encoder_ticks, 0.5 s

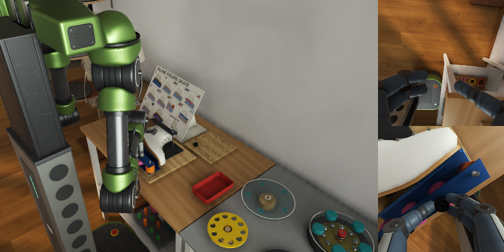R joints -44 -29 136 6 -67 170, 259 -32 106, 1 0 -100, -59 -80 0, 16, tips 0 -17 145, 12 16 147, -12 15 146. L joints 82 2 106 41 -101 104, 203 601 82, 0 0 -100, 100 -7 0, 38, tips 0 28 129, 12 -27 131, -12 -27 130. Torso joints 669. Base. Camera -333 -908 960, 60 57 -56, 71 -71 3
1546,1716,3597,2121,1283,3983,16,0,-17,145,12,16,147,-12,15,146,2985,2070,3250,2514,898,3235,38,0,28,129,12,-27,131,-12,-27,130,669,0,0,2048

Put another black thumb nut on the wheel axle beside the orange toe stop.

1633,1723,3654,2236,1230,3932,25,0,-22,146,12,21,147,-12,20,146,2985,2070,3250,2514,898,3235,39,0,28,129,12,-27,131,-12,-27,130,669,0,0,2048
